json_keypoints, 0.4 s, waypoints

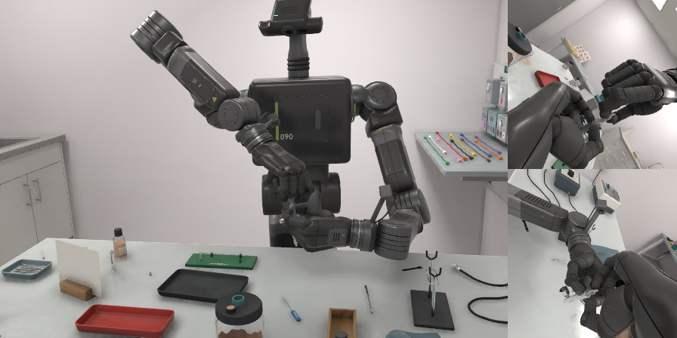R 441 -44 189, 3 4 -100, 56 83 5, 7, tips 17 31 106, 18 63 108, 6 43 74, -10 41 65, -22 39 59. L 433 -48 173, -67 -72 18, -73 68 0, 0, tips 18 -35 106, 19 -55 108, 7 -45 63, -10 -43 56, -22 -42 51. Base. Camera 1378 -68 502, -97 -5 -24, -4 100 -4
{"right": {"points": [437.7, -48.7, 308.7, 433.5, -54.9, 188.2, 448.6, -32.6, 189.6], "thumb": [17.0, 31.2, 106.4], "index": [17.7, 63.0, 107.9], "middle": [6.2, 43.5, 73.6], "ring": [-9.8, 40.8, 65.3], "little": [-21.7, 39.1, 59.5]}, "left": {"points": [513.5, 38.3, 151.4, 425.8, -41.4, 172.9, 440.4, -55.0, 172.8], "thumb": [18.5, -35.1, 106.2], "index": [18.8, -54.7, 107.8], "middle": [6.6, -45.3, 62.9], "ring": [-10.0, -42.7, 55.9], "little": [-22.0, -41.6, 50.5]}, "base": [0.0, 0.0, 0.000]}

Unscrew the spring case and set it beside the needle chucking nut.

{"right": {"points": [436.3, -47.8, 308.8, 429.8, -52.4, 188.4, 452.7, -39.2, 189.5], "thumb": [17.1, 31.0, 106.0], "index": [18.4, 62.9, 107.8], "middle": [6.1, 43.6, 73.9], "ring": [-9.8, 39.8, 65.8], "little": [-21.5, 39.2, 59.6]}, "left": {"points": [513.9, 37.8, 151.3, 426.3, -41.9, 172.8, 440.9, -55.5, 172.7], "thumb": [20.6, -55.3, 94.2], "index": [24.1, -33.5, 89.8], "middle": [6.6, -45.4, 63.0], "ring": [-10.5, -42.2, 56.5], "little": [-21.5, -41.6, 50.9]}}
